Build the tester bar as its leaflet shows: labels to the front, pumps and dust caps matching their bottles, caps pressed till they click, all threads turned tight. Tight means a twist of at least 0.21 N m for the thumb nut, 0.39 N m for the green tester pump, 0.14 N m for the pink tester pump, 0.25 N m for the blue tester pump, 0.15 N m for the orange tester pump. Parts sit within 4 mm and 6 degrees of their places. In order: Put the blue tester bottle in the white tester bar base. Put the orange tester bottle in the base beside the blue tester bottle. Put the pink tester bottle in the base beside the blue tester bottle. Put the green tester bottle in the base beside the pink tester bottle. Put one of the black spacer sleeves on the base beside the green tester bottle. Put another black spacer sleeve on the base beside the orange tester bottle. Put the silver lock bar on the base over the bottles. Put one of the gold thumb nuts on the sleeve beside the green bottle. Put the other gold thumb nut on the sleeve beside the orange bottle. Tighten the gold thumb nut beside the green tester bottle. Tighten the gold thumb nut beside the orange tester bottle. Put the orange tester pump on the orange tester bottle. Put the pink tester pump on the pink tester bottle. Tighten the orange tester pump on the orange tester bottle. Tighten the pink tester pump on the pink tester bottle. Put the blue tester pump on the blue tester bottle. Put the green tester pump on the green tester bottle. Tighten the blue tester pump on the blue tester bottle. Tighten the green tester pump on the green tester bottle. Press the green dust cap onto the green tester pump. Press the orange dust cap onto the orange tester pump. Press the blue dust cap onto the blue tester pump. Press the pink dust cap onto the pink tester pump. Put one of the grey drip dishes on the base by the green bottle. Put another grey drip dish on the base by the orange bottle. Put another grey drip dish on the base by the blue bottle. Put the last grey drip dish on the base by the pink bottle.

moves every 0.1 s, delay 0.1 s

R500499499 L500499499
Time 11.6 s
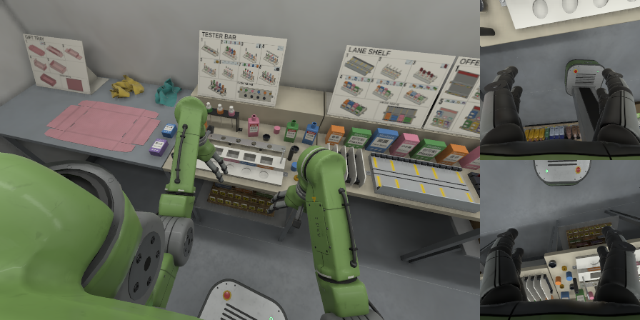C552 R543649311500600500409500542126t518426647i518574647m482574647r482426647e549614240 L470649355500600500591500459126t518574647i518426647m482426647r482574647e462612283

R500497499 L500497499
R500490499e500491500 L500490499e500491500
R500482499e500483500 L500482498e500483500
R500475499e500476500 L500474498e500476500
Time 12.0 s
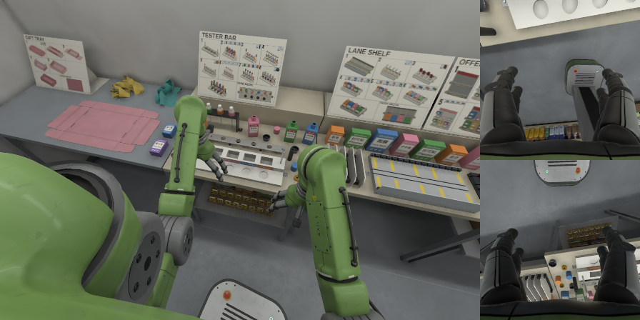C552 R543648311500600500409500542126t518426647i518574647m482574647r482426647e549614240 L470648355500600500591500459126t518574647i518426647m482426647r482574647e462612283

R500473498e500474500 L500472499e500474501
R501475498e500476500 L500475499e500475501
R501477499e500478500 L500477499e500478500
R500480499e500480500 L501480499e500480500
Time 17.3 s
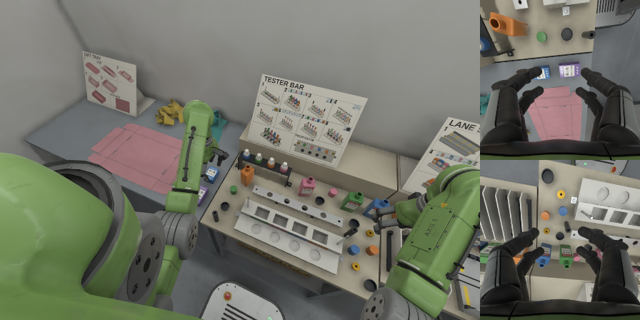C552 R618654300498600500403498525058t518462647i518536647m482536647r482464647e569612244 L473656360500600500441500420059t518539647i518464647m482464647r482536647e463616287

R537518481t500501500i500502500m500502500r500498500e515505500 L502505503500538500500t500494499i500506499m500506499r500494499e501500503
R524517487500498499500e507504500 L502505503500538500500t500499500i500493501m500493501r500507501e501503504
R511512493e503500499 L502505503501539500500e501504503
R503505497 L501505503501539500500
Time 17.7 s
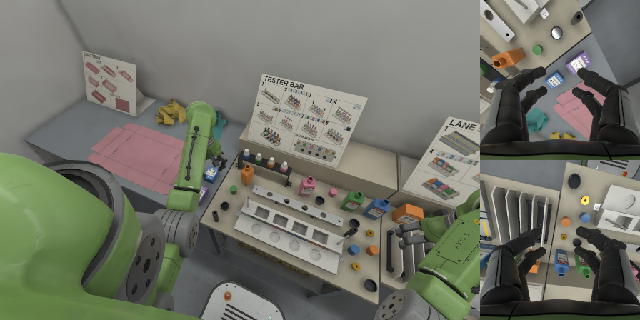C552 R633661292499600500402499521053t518465647i518534647m482534647r482466647e575612244 L474658362500600500407499463047t518534646i518470646m482470646r482530646e463616288

L501505502500539500500t500501500
L501506503500538500500
R499500500 L501506503500537500500e501505504
L502505503500535500500
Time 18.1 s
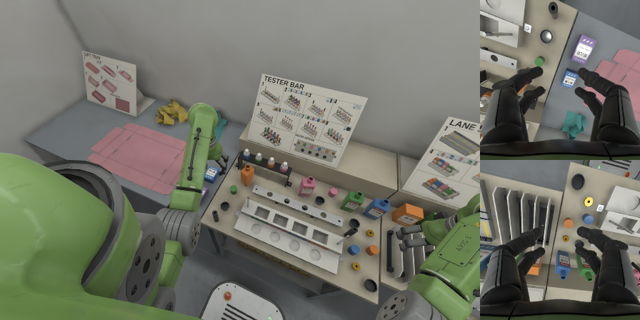C552 R635662291499600500402499521053t518465647i518534647m482534647r482465647e575612244 L475660363500600500402500518053t518535646i518466647m482466647r482534647e464619290

L502504501500529500500
R500499499 L501502501501522500500
L500501500500513500500
hold
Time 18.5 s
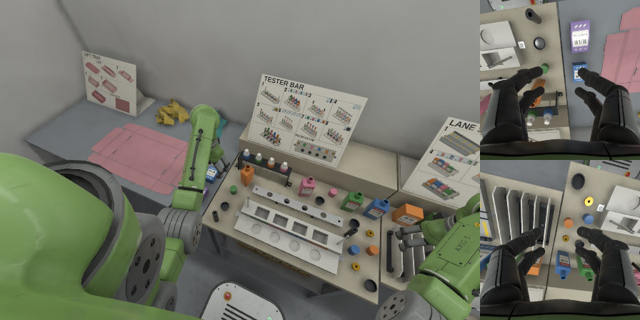C552 R635663291499600500402499521053t518465647i518535647m482535647r482465647e575612243 L476663364500600500418500557053t518535646i518465647m482465647r482534647e464621291

L499500499
hold
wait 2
R499499499 L499499499
Re500507500 L499498498
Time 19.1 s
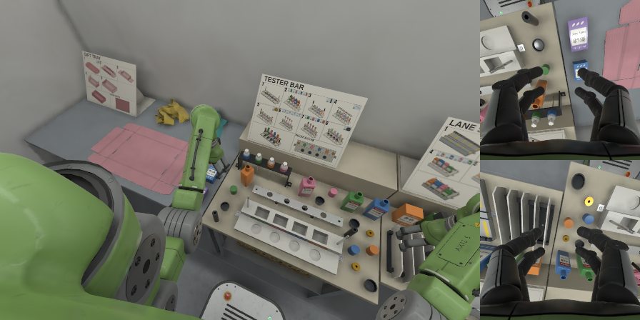C552 R635663291500600500402500521053t518465647i518535647m482535647r482465647e575612244 L476663364500600500421500561053t518535646i518465647m482465647r482534647e464621291

Re501508501 Le500498500
R499499499
L499500499
hold
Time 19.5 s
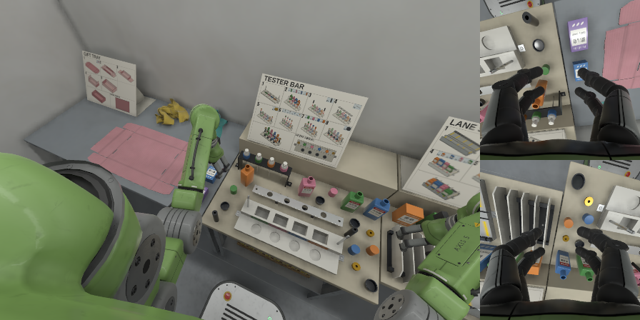C552 R635662291500600500402500521053t518465647i518535647m482535647r482465647e575613244 L476662364500600500421500561053t518535646i518465647m482465647r482534647e464620291

R500501505500495500500
R502503516500486500500
R505506530500476500500
R507509541500468499500
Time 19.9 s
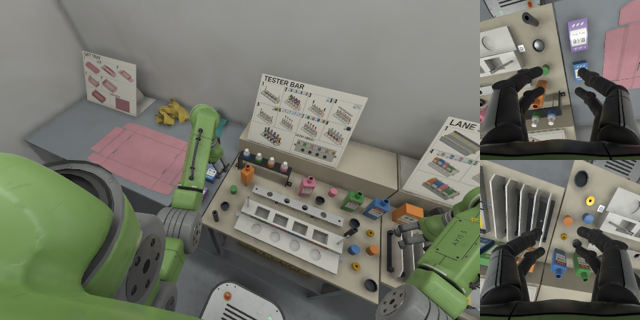C552 R635663296499600500400499508053t518465647i518535647m482535647r482465647e577613246 L476662364500600500421500561053t518535646i518465647m482465647r482534647e464620291

R508511548501463499500
R508511549501461500500
R508510549501461500500
R508509549502461499500
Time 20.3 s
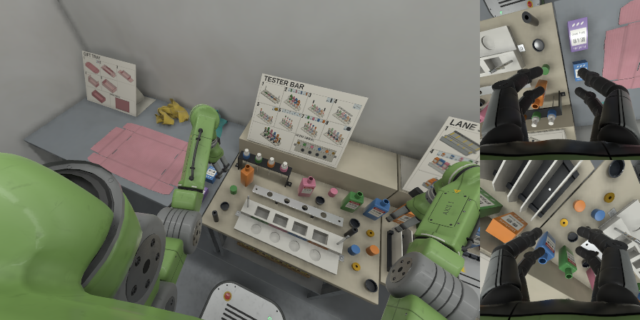C552 R639668315499600498410498456054t518465647i518535647m482535647r482465647e585609258 L475662364500600500421500561053t518535646i518465647m482465647r482534647e464620291

R507508545502464499500
R505507538502469499500
R504505526502479499500
R502502513502489499500
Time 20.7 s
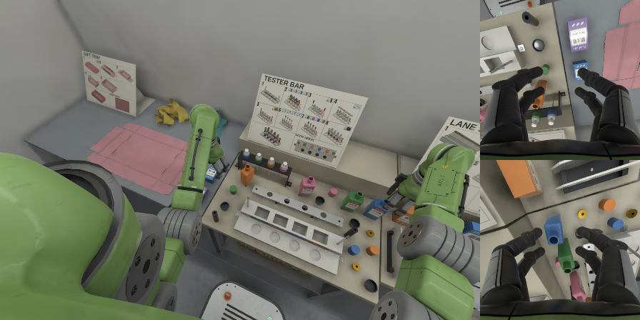C552 R642672333499600499440498420054t518465647i518535647m482535647r482465647e592601273 L475662364500600500421500561053t518535646i518465647m482465647r482534647e464620290

R501500504502496499500
hold
hold
hold
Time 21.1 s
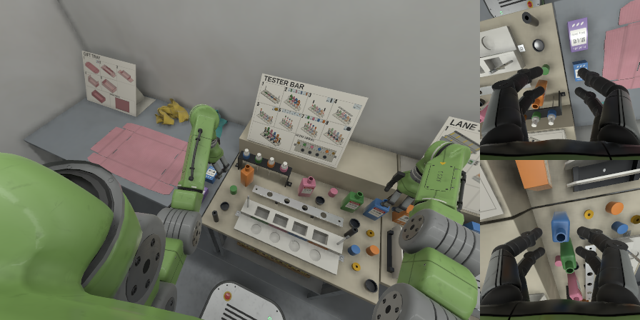C552 R643673335500600500446500416054t518465647i518535647m482535647r482465647e594599276 L475662364500600500421500561053t518535646i518465647m482465647r482534647e464620290

R499499499500500500500
R498503499
R497510499
R496518498
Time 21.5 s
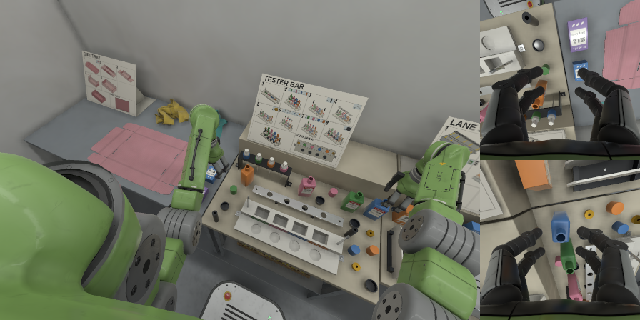C552 R643674335500600500446500416054t518465647i518535647m482535647r482465647e594600276 L475662364500600500421500561053t518535646i518465647m482465647r482534647e464620290

R497524498
R498526498
R499523499
R500516499
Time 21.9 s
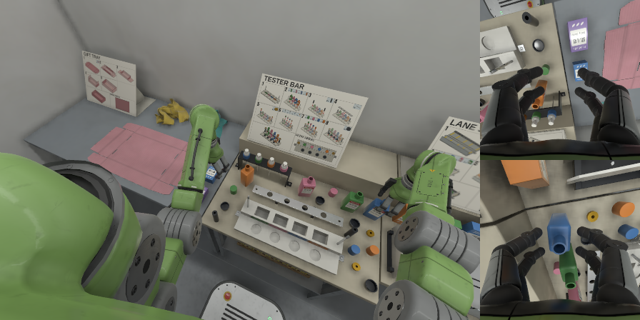C552 R642684335499600500446499416054t518465647i518535647m482535647r482465647e594603277 L475662364500600500421500561053t518535646i518465647m482465647r482534647e464620291

R499508499
R499502499
R499500498500499499500
hold
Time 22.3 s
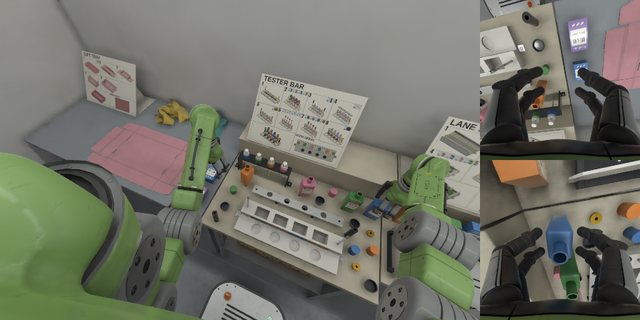C552 R642688335500600500446500416054t518465647i518535647m482535647r482465647e594604277 L475662364500600500421500561053t518535646i518465647m482465647r482534647e464620290

hold
hold
R498499500t500506500i500494500m500494500r500506500 L512503504501501500500
Rt500512500i500489500m500489500r500511500 L526507510501503500500
Rt500505499i500493499m500492499r500508499e500503500 L541512517500505500500e507500510
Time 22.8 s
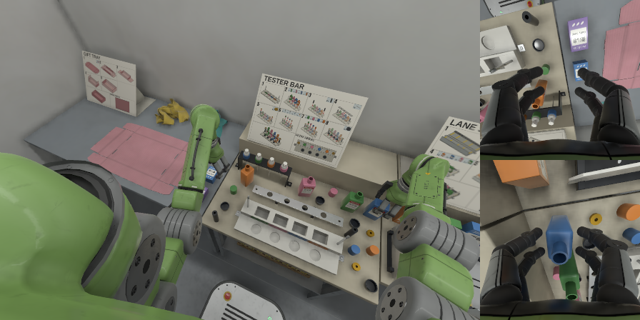C552 R642688335500600500446500416052t518466647i518534647m482534647r482466647e594604278 L477663365500600500421500561053t518535646i518465647m482465647r482535647e464620291

R499499499t500517494i500475492m500475492r500525492 L551515521500507500500
Rt500504499i500496499m500496499r500504499 L556516523500507500500
Rt500517495i500479493m500479493r500522493 L555514522501507499500
Rt500529488i500462482m500462482r500539482 L543511516501506499500
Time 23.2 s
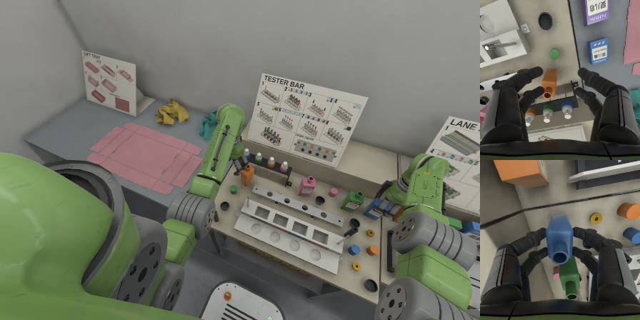C552 R642687335500600500446500416035t518474646i518526646m482525646r482474646e594605277 L497668373499600499426500568053t518535646i518465647m482465647r482535647e472619301

Rt500537481i500451471m500451471r500549471 L529507510501504499500
Rt500534483i500453473m500453473r500545474e501497502 L514503505e508504509
Rt500532485i500456476m500456476r500542477 L504500501
Rt500530486i500458478m500458478r500540479
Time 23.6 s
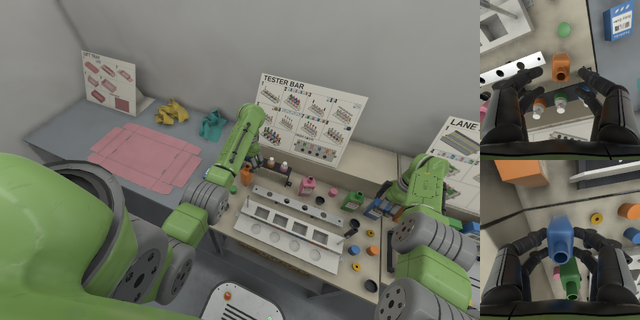C552 R641687335500600500446500416033t518476646i518525646m482525646r482476646e593605277 L510672378499600499430500572053t518535646i518465647m482465647r482535647e479618307

R498496499t500529487i500460480m500460480r500539480
R499485499t500528488i500461481m500461481r500538481
R499470498t500527488r500537482e497500496 Le501499502
R497453497i500462482m500462482
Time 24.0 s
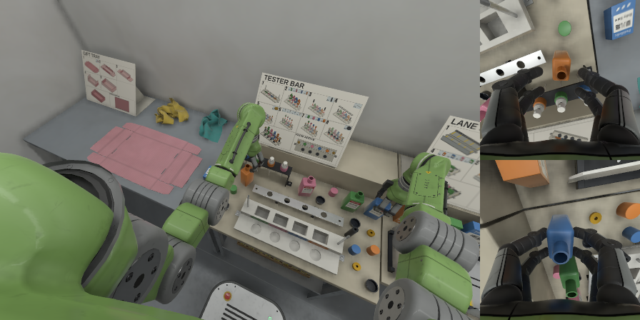C552 R642685335500600500446500416033t518476646i518526646m482525646r482476646e593604277 L510672378500600500430500572053t518535646i518465647m482465647r482535647e479618307

R492442495500499501500t500527489r500536483
R479444487
R462455478500498500500
R448473470499497500500
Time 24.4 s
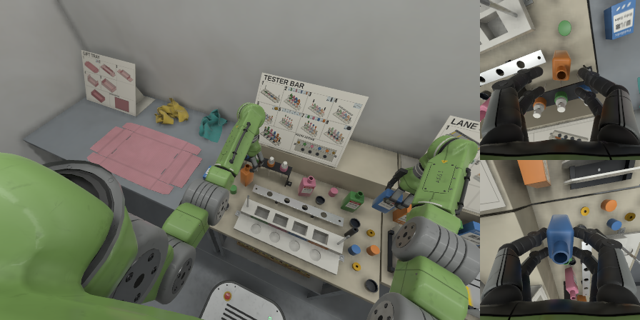C552 R638664333500600501447501415033t518476646i518525646m482525646r482476646e589602272 L510672378500600500430500572053t518535646i518465647m482465647r482535647e479618307

R442488468499497501500
R439499469498497502500
R437504472498497502500
R435509479498497501500t500526489i500463483m500463483r500535484
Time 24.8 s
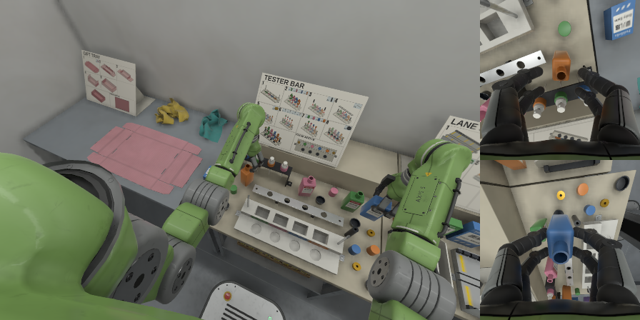C552 R616656322501600502450502413033t518476646i518525646m482525646r482476646e573608257 L511671378500600500430500572053t518535646i518465647m482465647r482535647e479618308

R434512486498497501500
R434515493499497501500
R434518498499497501500
R435522501499497501500
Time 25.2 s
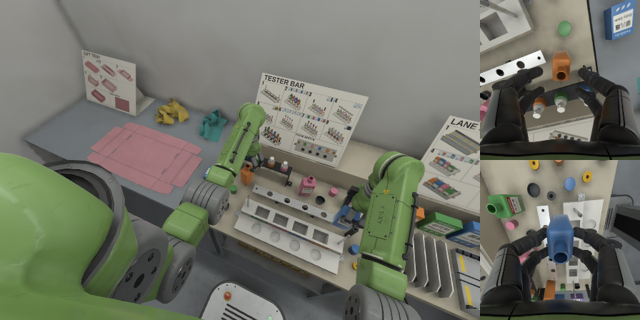C552 R589661316501600501454501411033t518476646i518525646m482525646r482476646e559614246 L511672378500600500430500572053t518535646i518465647m482465647r482535647e479618308

R439523502
R451524501500498501500
R466522501
R483516500500499501500
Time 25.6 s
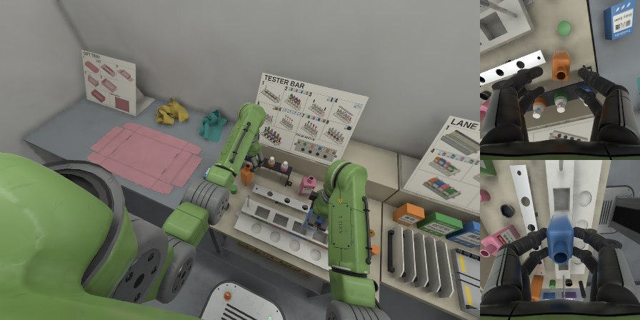C552 R565670317501600500457501410033t518476646i518525646m482525646r482476646e553620242 L511672378500600500430500572053t518535646i518465647m482465647r482535647e480618308

R495507500
R500502499
hold
hold
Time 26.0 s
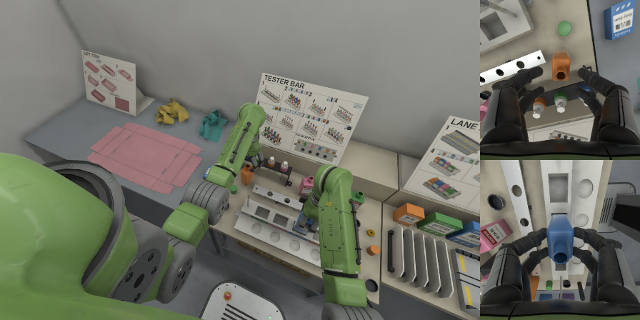C552 R561674318500600500458500409033t518476646i518525646m482525646r482476646e552622242 L511672378500600500430500572053t518535646i518465647m482465647r482535647e479618308

hold
R500503499e500496501 Le500494500
R501508500
R501513500
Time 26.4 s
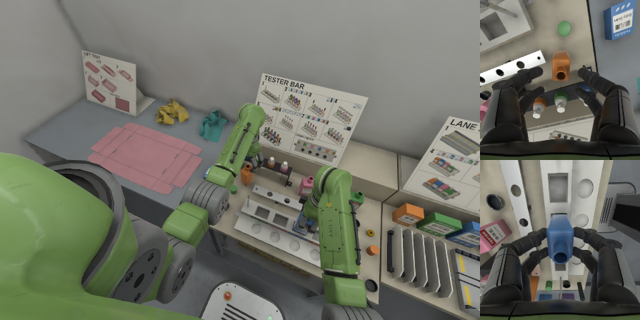C552 R561677318500600500458500409033t518476646i518525646m482525646r482476646e552623241 L511673378500600500431500572053t518535646i518465647m482465647r482535647e479619308

R501516499
R500516500
R500516499
R500510498
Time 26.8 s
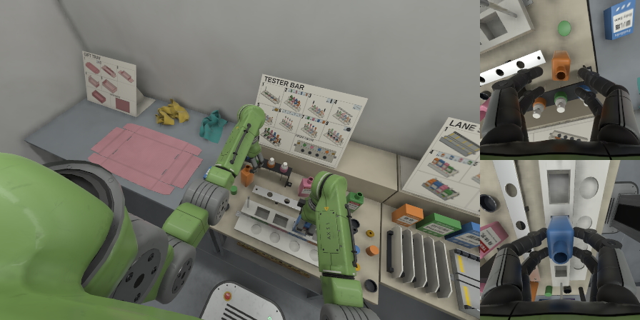C552 R561684318500600500458500409033t518476646i518525646m482525646r482476646e552625241 L511673378500600500430500572053t518535646i518465647m482465647r482535647e479618308

hold
hold
R500499499
Rt500520493i500471489m500471489r500528489 L500500499
Rt500507498i500489497m500489497r500510497 L499506499
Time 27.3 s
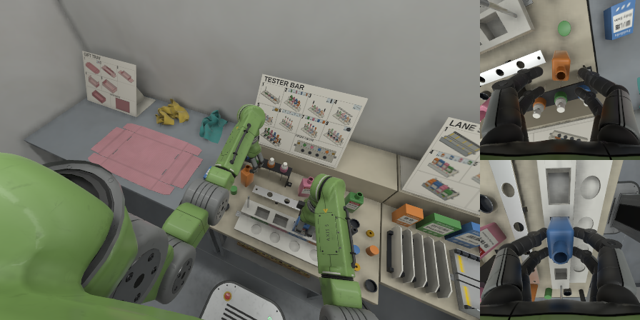C552 R561686318500600500458500409033t518476646i518525646m482525646r482476646e552626241 L511673378500600500430500572053t518535646i518465647m482465647r482535647e479618308

R500500499t500499500i500501500m500500501r500499500 L498514499
Rt500499500i500501500m500501500r500499500 L499523499
Rt500499500i500502500m500502500r500499500 L500527499
Rt500498500i500502500r500499500 L500525499
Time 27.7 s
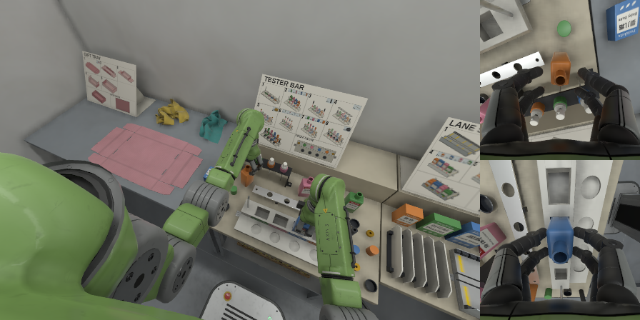C552 R561686318500600500458500409038t518474646i518527646m482527647r482473646e552627241 L510679378500600500430500572053t518535646i518465647m482465647r482535647e479620308

Rt500495500i500505500m500505500r500494500 L500520499
Rt500493500i500506500m500506500r500493500 L500512499
Ri500504500 L500505499
hold
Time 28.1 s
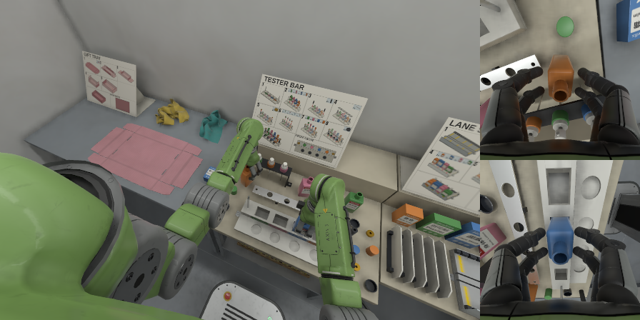C552 R561686318500600500458500409047t518469646i518532646m482531646r482469646e552627241 L510688378500600500431500572053t518535646i518465647m482465647r482535647e479623308

hold
hold
L499500499t500495500i500506500m500506500r500494500
Lt500489500i500511500m500511500r500489500
Lt500497499i500505499m500505499r500495499
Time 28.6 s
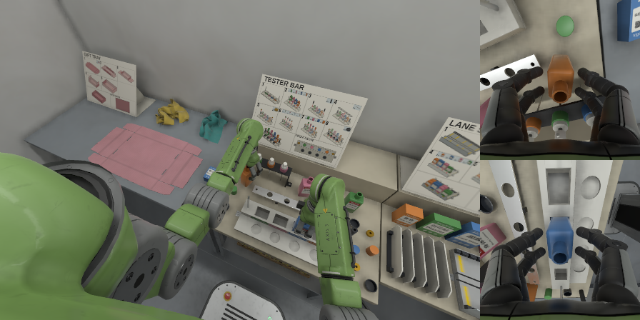C552 R561686318500600500458500409051t518466646i518533646m482534646r482466646e552627241 L510688378500600500431500572052t518534646i518466647m482466647r482534647e479623308

Lt500485496i500523493m500523493r500477493
Lt500497500i500503500m500501500r500499500
Lt500498500i500504500m500504500r500495500
Lt500484495i500524492m500525492r500475491
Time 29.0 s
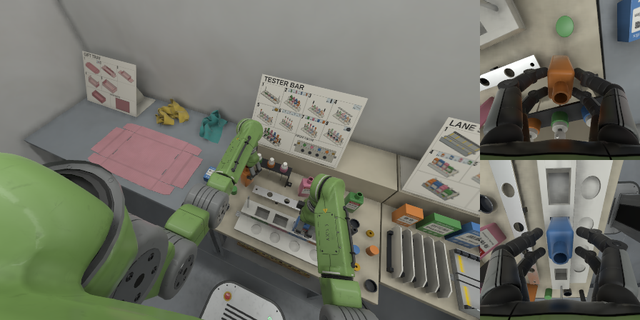C552 R561686318500600500458500409051t518466646i518533646m482534646r482466646e552627241 L510688378500600500430500572035t518527646i518475646m482474646r482526646e479623307

Lt500470486i500543477m500543477r500457477
Lt500465482i500548470m500549470r500451470
Lt500467484i500546472m500547472r500453472
R501493499 L501492496500498500500t500468485i500545474m500545474r500454474
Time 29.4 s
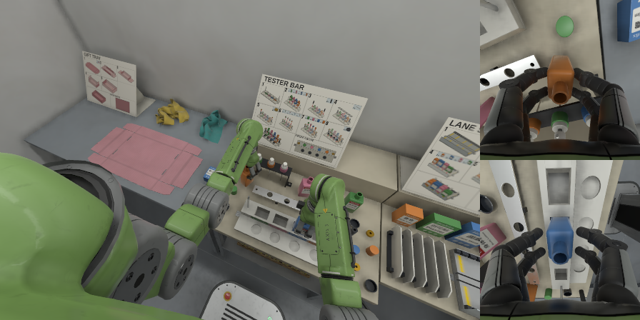C552 R561686318500600500458500409051t518466646i518533646m482534646r482466646e552627241 L510688378500600500430500572033t518525645i518476646m482476646r482525645e479623307

R502482498 L505481491500494500500t500469486i500544475r500455475
R513475494 L511470481500488500500t500470486m500544475r500456475
R531475488 L518463468500481500500
R546479483 L524459459500475500500i500543476r500456476
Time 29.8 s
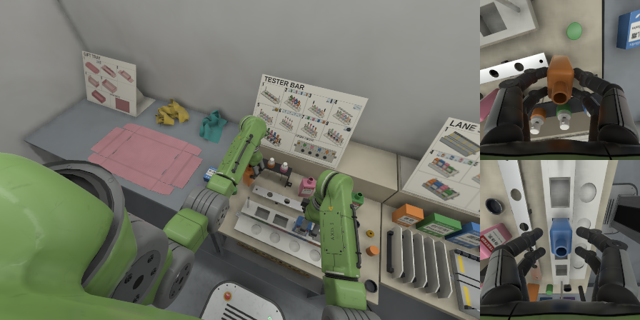C552 R565679316500600500458500409051t518466646i518533646m482534646r482466646e552624240 L513680373500600500422500563033t518525645i518476646m482476646r482525645e479622304

R553484479 L527459454499472500500m500544476
R556488479 L528460454499471500500t500470487r500457476
R557490480 L528461454499470500500
R557490480 L530462454498469500500
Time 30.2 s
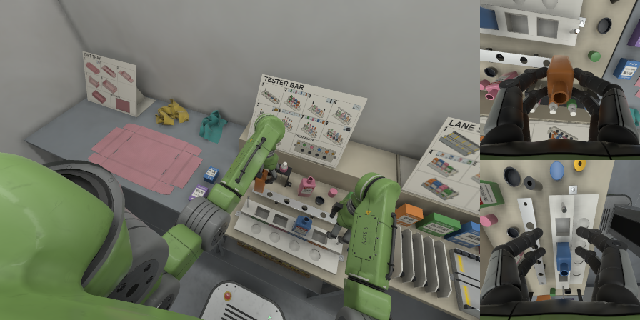C552 R587672309499600501458500409051t518466646i518533646m482534646r482466646e556621239 L524663355500600502404500528033t518525645i518476646m482476646r482525645e480616294

R557489480 L532464454498468500500e508478484
R557489480e510494504 L537469455498467500500e512485488
R557489479e510499504 L544476456499465500500e518488492
R556490479e512502504 L550485458499463500500e523488495
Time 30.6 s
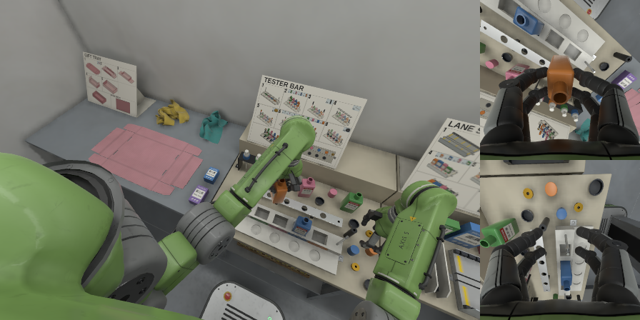C552 R610669300500600501458501409051t518466646i518533646m482534646r482466646e562618240 L538650337500600501402500482033t518525645i518476646m482476646r482525645e482609286

R554490481e514501505 L554491462499463499500e528485497
R545491485e515500506 L555496465499463499500e531484498
R533493489 L556500466499463499500
R518495493 L553510467500465499500
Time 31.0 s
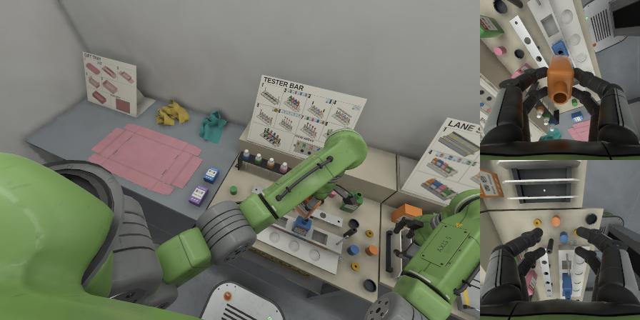C552 R630665293500600501458500409051t518466646i518533646m482534646r482466646e571618243 L560647321499600501425500434033t518525645i518476646m482476646r482525645e493603284

R506497497 L548523470500469499500
L535539478500477498500
R498498500 L519552488500487498500
L506556495500494498500
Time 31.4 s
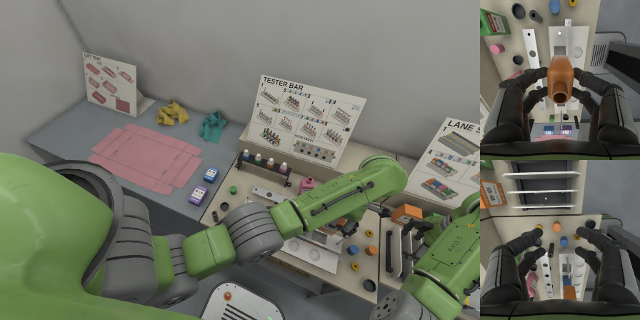C552 R633665292500600500458500409051t518466646i518533646m482534646r482466646e574617244 L577659310498600500456499410033t518525645i518476646m482476646r482525645e505601283

L500546499
L498531500
L498516500
L499506499
